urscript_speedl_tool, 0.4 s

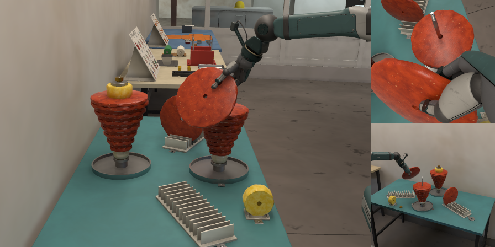R 101 315 1307, -80 58 -16, 34 65 67, 8, tips 16 35 124, 23 57 125, 4 59 125. Base. Camera 665, 1 31 95, 100 -2 0

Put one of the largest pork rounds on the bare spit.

speedl(in_tool([0.078, 0.048, -0.089, 0.05, 0.75, 0.63]), a=5)
rq_move(255)
set_thumb([0.000, 0.000, 0.000])
set_index([0.000, 0.000, 0.000])
set_middle([0.000, 0.000, 0.000])
set_base([0.000, 0.000, 0.000])
